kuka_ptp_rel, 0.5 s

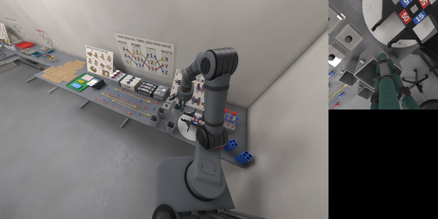R joints 18 -30 20 120 -12 46 28, 510 11 987, 0 0 -100, -47 -88 0, 8. Torso joints 806. Base. Camera 15 166 1632, 61 -3 -79, -5 -100 0

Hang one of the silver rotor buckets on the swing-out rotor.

PTP_REL {A1 5.80, A2 1.56, A3 -1.88, A4 3.01, A5 0.30, A6 -1.37, A7 -6.90}
GRIP(0.0)
